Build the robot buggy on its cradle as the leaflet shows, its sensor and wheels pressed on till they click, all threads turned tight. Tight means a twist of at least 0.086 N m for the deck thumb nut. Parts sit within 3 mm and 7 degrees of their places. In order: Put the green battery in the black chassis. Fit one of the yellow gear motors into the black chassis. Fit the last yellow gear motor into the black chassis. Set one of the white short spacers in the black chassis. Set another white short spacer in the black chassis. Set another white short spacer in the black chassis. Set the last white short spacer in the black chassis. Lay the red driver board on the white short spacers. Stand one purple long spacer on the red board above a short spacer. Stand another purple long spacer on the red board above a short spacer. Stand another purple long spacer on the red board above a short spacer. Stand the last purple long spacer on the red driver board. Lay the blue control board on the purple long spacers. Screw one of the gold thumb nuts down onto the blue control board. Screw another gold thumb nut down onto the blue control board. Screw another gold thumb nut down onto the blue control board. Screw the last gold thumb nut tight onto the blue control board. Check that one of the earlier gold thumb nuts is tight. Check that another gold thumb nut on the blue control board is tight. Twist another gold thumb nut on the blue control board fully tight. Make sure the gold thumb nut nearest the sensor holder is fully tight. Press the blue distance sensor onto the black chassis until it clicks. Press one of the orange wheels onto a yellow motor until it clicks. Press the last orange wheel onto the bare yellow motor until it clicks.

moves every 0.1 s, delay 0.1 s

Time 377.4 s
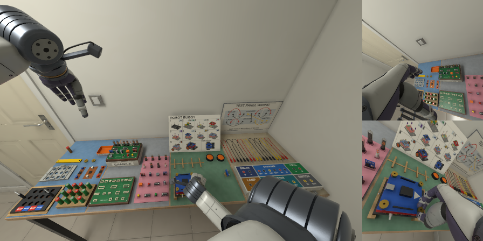C535 R519676334500600500529500596008t513533624i524555625m507556625r490542557l478542551e574638255 L418551339500600500562500421096t515512623i521394624m504394625r487393622l472396602e396534251

Rt499500500i499500500m501500500r500499500
Rt500498500i500503500m501502500r500499501
Rt501496500i500504500m501504500
R499500500500488500500t501496500i500504500m501504500e518493508
R499500500500467500500m501503500
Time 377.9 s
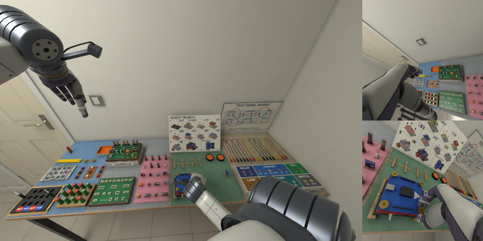C535 R519676334500600500523500597016t513529624i524559625m508561625r490541557l478542551e577637256 L418551339500600500562500421096t515512623i521394624m504394625r487393622l472396602e396534251

R501500500500452500500t500500499
R502500500500446500500t501501500i500502500m500503500r500500502l500499502e573451547
R501500500499457501500i500503500m499502500l500499503
R500500499499477501500t501501501m498502500r500499505l501497504
Rl501499505
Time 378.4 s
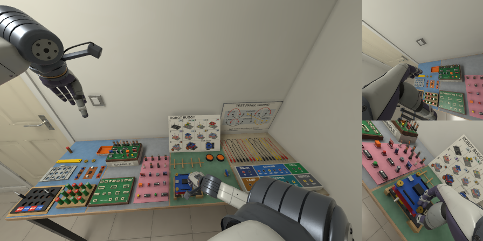C536 R519676334501600499453501588020t514529624i524563625m507564625r490541560l478540554e603619274 L418551339500600500562500421096t515512623i521394624m504394625r487393622l472396602e395534251

Rt501500500l500500503
R500499500t501500500r500500502l500500503
Rt501505500i500496500m500495500r500500504l500499503
hold
Ri500496500m500495500
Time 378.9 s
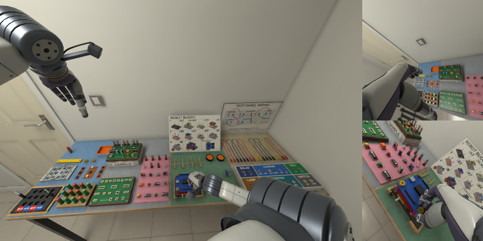C535 R519676334500600499453501588015t515531625i524561625m507561625r490540566l478539560e604619274 L418551339500600500562500421096t515512623i521394624m504394625r487393622l472396602e396534251

Rt500499500i500496500m500495500
Ri500496500m500495500
Ri500497500m500497500
Rt501513497i499497499m499497498r500500499l501501499
Rt502524492i498493497m499493496r500500497l501500497
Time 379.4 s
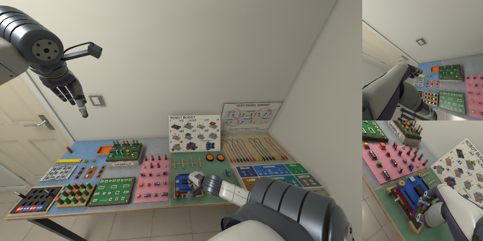C535 R519676334500600499453501588011t515531625i524557625m506556625r490540566l479539560e604619274 L418551339500600500562500421096t515512623i521394624m504394625r487393622l472396602e396534251

R500500499500503500500t503531487i497489495m499489493l501500497
R500500500500522500500t504529488r500500497l501500497
R499500501500542500500t503520493i498491497m500490496r500500497l501500497
R499500500500553499500t504522492i498490496m500489495r500500497e428548454
R499500500500552499500t505525490i498489495m499488494r500500497l500500498
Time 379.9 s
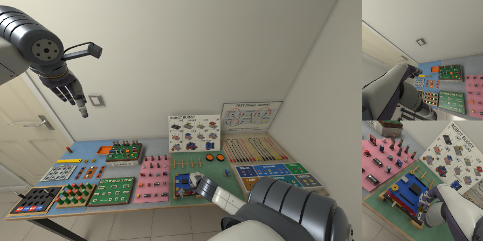C535 R519676334500600499498501600009t512534624i523557625m507558625r490540561l480539555e587632260 L418551339500600500562500421096t515512623i521394624m504394625r487393622l472396602e396534251

R499500500500535499500t507528489i498487495m498485493r500500497l500500498
Rt509528488i498488495l500500498
R500500500500503500500t511528489r500501498l500501498
Rt511526489i497487495m501489494
hold
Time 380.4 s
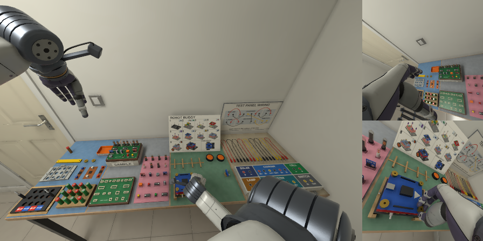C535 R519676334500600499528501596005t510536624i524557625m504555624r491540558l479540552e574638255 L418551339500600500562500421096t515512623i521394624m504394625r487393622l472396602e395534251

Rt511526489i496486494r499501499l500501499
hold
hold
Rt512526489r500501499l500501499
hold
hold
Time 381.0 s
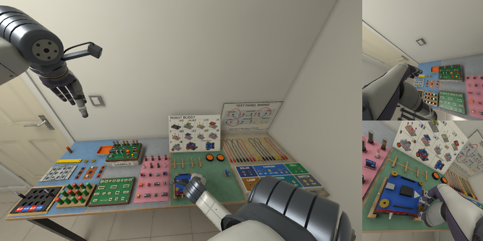C535 R519676334500600499528501596006t511536624i523558625m505555624r490542556l478541551e574638255 L418551339500600500562500421096t515512623i521394624m504394625r487393622l472396602e396534251

Rt506514495i499492497m500495497
R498500501t499500500i500499500m500500501l500499500
Rt500498500i500502500m500502500
R499500501500497500500t500496500i500504500m500504500
R499500501500479500500t502496500i500506500m500507500r500499502l501500501e532488512
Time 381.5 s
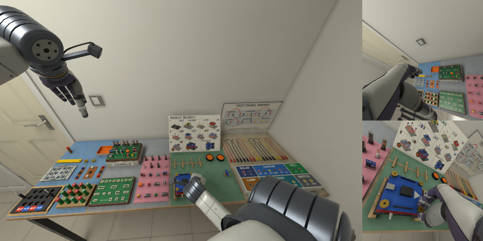C535 R519676334500600499528501596010t510533624i524560625m504557625r490542556l478541551e574638255 L418551339500600500562500421096t515512623i521394624m504394625r487393622l472396602e396534251

R499500501500458500500t504496500m501508500r500499504l501499505
R501500500500447500500i500502500m502506500
R501500499500448501500t502500500m502502500r500499506l500499503e568450548
R501500499499467501500l500499504
R500500499499487501500t501501500m500499500r500500504l501499504
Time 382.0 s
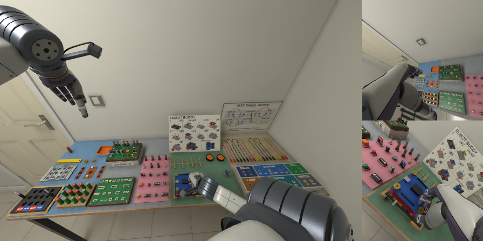C535 R518676334501600500457500590021t514529624i524564625m506565625r490540562l478540555e603620273 L418551339500600500562500421096t515512623i521394624m504394625r487393622l472396602e395534251

Rr500500502
Rr500500502
Rl500500501
Rt500503500i500495500m500496500
hold
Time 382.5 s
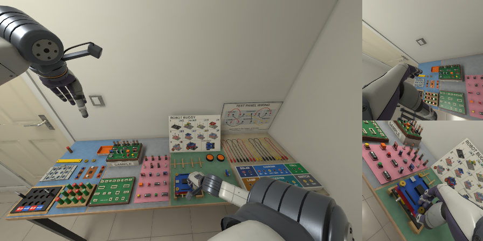C535 R519676334500600499453501588020t515530624i524564625m506564625r490540566l479539559e604619274 L418551339500600500562500421096t515512623i521394624m504394625r487393622l472396602e396534251

Rt500503500i500495500m500496500
Rt500503500i500495500m500496500
Rt500498500i500495500m500495500
Ri500494500m500501500
Rt501506499i499497499m500497499
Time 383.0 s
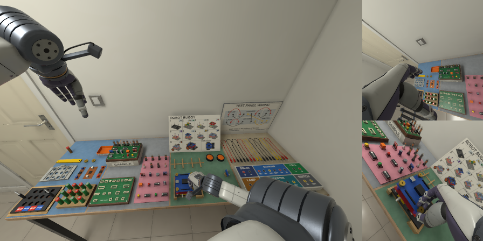C535 R519676334500600499453501588012t515531624i524557626m506559626r490540566l479539560e604619274 L418551339500600500562500421096t515512623i521394624m504394625r487393622l472396602e396534251

Rt502519495i498494497m500494497r500500498l500501498
Rt502524492i498492496m499490495r500500497l501500497
Rt501518494i498493497m499493497r500500497l501500497
R500500501500511500500t501520493i498491497m499491496r500500497l501501497
R500500501500532499500i498491496m500491496r500500497l501500497
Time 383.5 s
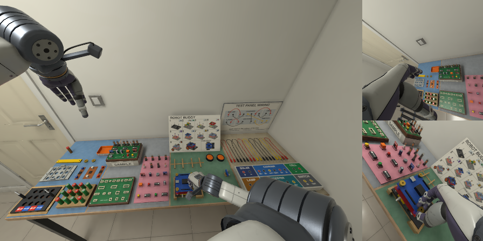C535 R519676334500600499454501589009t515534624i524556625m505558625r490540563l479539557e602621272 L418551339500600500562500421096t515512623i521394624m504394625r487393622l472396602e396534251

R499500501500548499500t502521492i498490496m500490495r500500497l500500498
R499500500501555499500t504524491i498489496m500490495r500500497l500500498e425544461
R499500500501544499500t507526489i498490496m500487494l500500498e443528481
R500500500500524499500t510527489i497490496m499485493r500501497l500501498
Rt512526489m499484492
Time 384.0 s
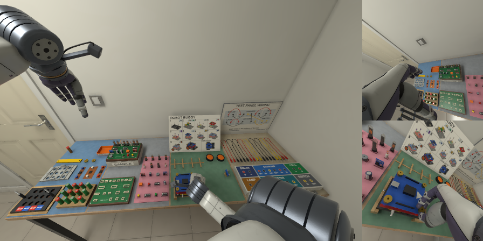C535 R519676334500600500526500597006t508536623i524552624m507560625r490540559l479540553e576638257 L418551339500600500562500421096t515512623i521394624m504394625r487393622l472396602e396534252

R502499501500501500500t513526489l500501499
R501500500t514526489r499501499l500501499
hold
hold
R500500500t514527488i498490495r500502499
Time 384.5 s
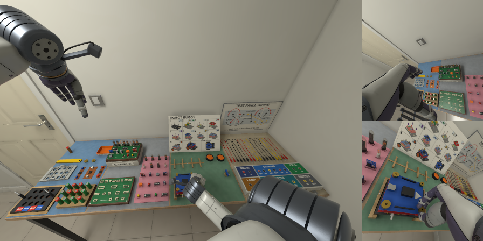C535 R519676334500600500528500596006t509535623i523553625m506560625r490541556l478541551e575638257 L418551339500600500562500421096t515512623i521394624m504394625r487393622l472396602e396534251

hold
Rt513523491i498492496m499486493
Rt505510498i499496499m499494498r500499500
Rt499499500i499500500m500501500
Rt499497500i500502500m500503500
